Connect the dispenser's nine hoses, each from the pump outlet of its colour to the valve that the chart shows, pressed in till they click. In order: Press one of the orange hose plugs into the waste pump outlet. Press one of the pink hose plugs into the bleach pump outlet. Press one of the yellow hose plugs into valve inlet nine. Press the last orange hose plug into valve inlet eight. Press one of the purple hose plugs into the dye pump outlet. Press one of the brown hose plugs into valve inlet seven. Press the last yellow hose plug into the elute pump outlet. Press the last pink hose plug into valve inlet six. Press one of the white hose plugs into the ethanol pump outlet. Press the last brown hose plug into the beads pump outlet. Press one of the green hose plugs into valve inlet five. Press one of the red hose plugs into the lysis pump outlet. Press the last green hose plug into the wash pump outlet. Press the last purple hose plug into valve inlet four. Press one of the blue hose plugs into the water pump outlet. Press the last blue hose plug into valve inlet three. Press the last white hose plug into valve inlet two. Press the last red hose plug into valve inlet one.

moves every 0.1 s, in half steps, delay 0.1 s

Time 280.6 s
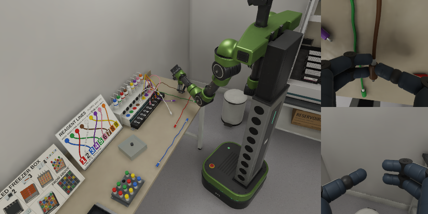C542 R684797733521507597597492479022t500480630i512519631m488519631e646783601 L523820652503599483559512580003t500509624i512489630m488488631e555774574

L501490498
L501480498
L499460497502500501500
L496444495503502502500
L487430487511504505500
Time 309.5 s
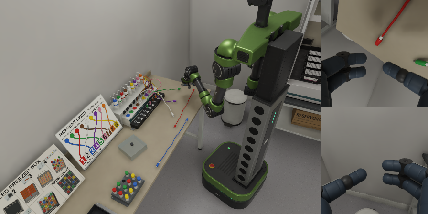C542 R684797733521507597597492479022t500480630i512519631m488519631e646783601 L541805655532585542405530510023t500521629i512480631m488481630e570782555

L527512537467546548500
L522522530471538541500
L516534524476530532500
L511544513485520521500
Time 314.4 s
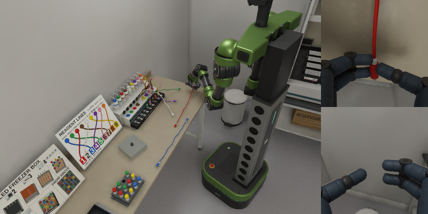C542 R684797733521507597597492479022t500480630i512519631m488519631e646783601 L546821663506599511408501540004t500511625i512490629m488489630e572779566

hold
hold
hold
L497490493501498498500
L490478489503494495500
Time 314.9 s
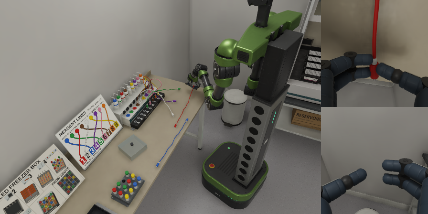C542 R684797733521507597597492479022t500480630i512519631m488519631e646783601 L546820663506599511408501540004t500511625i512490629m488489630e572779566

L484456481507486488500
L476436474510478480500
L468418464514466469500
L460406457518456459500
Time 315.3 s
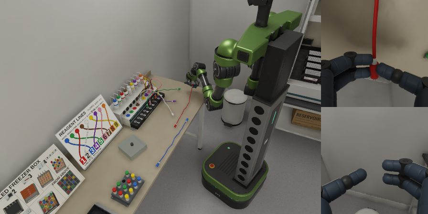C542 R684797733521507597597492479022t500480630i512519631m488519631e646783601 L543813661512598515406506532004t500511625i512490629m488489630e571780565

L456406452522448452500
L456412450525442447500
L457426451526438446500
L458438453526436446500
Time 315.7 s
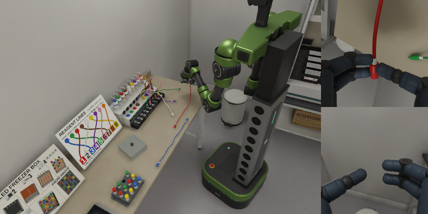C542 R684797733521507597597492479022t500480630i512519631m488519631e646783601 L537799654530590533405529507004t500511625i512490629m488489630e567780563

L460452457526436446500
L461460460526436446500
L463466461526436446500
L463468461524436445500
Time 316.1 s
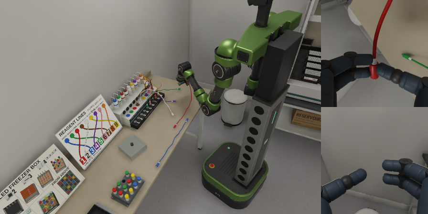C542 R684797733521506597597492479022t500480630i512519631m488519631e646783601 L530790649538572557420557481004t500511625i512490629m488489630e565781557

L463470461524436445500
L461472460524434445500
L460472457523434446500
L458474453526434446500
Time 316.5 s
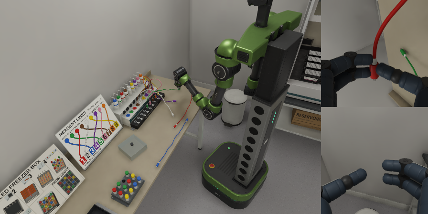C542 R684797733521506597597492479022t500480630i512519631m488519631e646783601 L524785643533552579451581467004t500511625i512490629m488489630e566783550

L456474450526436446500
L452476448527436444500
L452476445527438444500
L451478442527438444500
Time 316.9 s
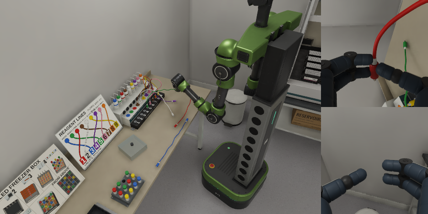C542 R684797733521506597597492479022t500480630i512519631m488519631e646783601 L516781636514532594490595469004t500511625i512490629m488489630e571784542

L450480439528438442500
L448482438529440440500
L443484435529440440500
L441486431532442440500
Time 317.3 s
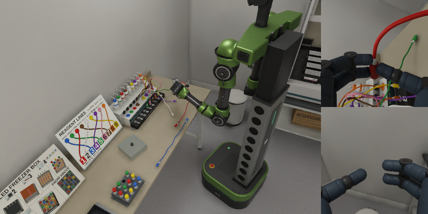C542 R684797733521506597597492479022t500480630i512519631m488519631e646783601 L508777627489517598529595487004t500511625i512490629m488489630e577784537

L434490427535442439500
L426492422535444439500
L415498416537446438500
L406502412538450441500
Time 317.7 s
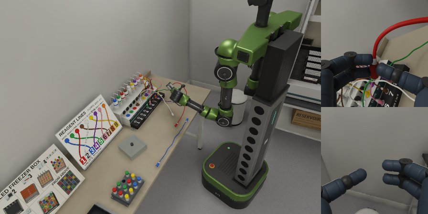C542 R684797733521506597597492479022t500480630i512519631m488519631e646783601 L496776615463508593559579517004t500511625i512490629m488489630e584784534

L397510407539454444500
L387516405538456446500
L382522405537460450500
L377526406537464455500
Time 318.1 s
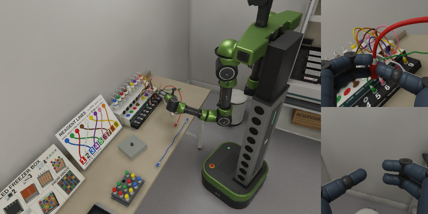C542 R684797733521506597597492479022t500480630i512519631m488519631e646783601 L478777601443505582571552547004t500511625i512490629m488489630e582784536

L375530410534470460500
L372534413531474465500
L376536423528480470500
L381538435522482476500
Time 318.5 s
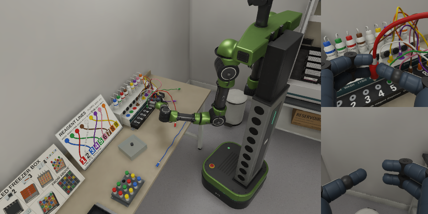C542 R684797733521506597597492479022t500480630i512519631m488519631e646783601 L458782587431505572571525566004t500511625i512490629m488489630e571784537

L391540460518488483500
L401542489512490488500
L417544525507494492500
L428544552
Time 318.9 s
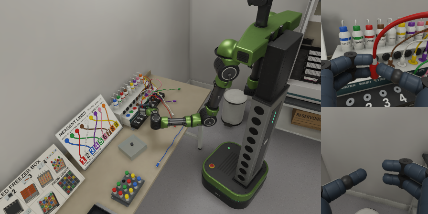C542 R684797733521506597597492479022t500480630i512519631m488519631e646783601 L440789581427505568568511572004t500511625i512490629m488489630e556782535

L442544568
L451542573
L462538563
L470532550
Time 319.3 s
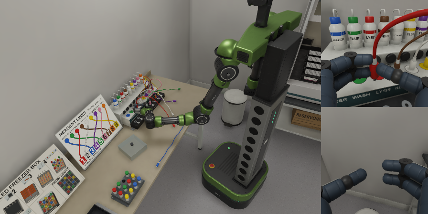C542 R684797733521506597597492479022t500480630i512519631m488519631e646783601 L430796591426505568568510573004t500511625i512490629m488489630e546779537

L480522532
L488514521
hold
hold
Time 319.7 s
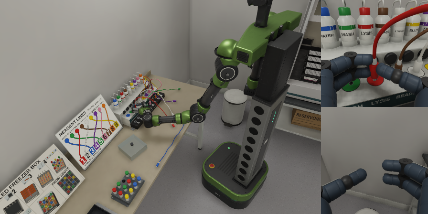C542 R684797733521506597597492479022t500480630i512519631m488519631e646783601 L427800597426505567568510573004t500511625i512490629m488489630e540777540

hold
hold
hold
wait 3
L502498501
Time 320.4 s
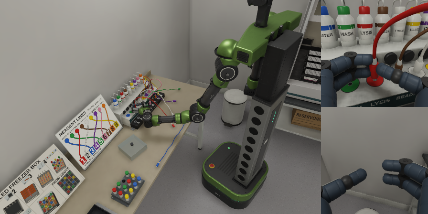C542 R684797733521506597597492479022t500480630i512519631m488519631e646783601 L426801597426506567568510573004t500511625i512490629m488489630e540776540

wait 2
L500502504
L495506509498500499500
L491508511
L491510511
L493512508
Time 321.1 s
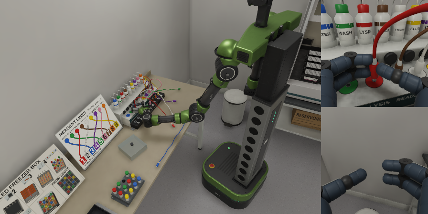C542 R684797733521506597597492479022t500480630i512519631m488519631e646783601 L425801598426506567568510573004t500511625i512490629m488489630e538776540

L494510506
L498510503
L500510500
L503514499
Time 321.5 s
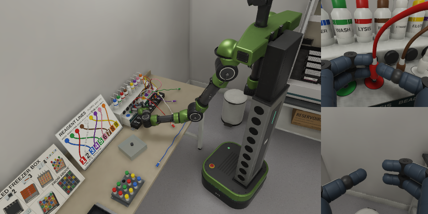C542 R684797733521506597597492479022t500480630i512519631m488519631e646783601 L424803599426506567568510573004t500510625i512490629m488489630e536775541

L503520499
L503526499
L503534499
L503538499499500497500
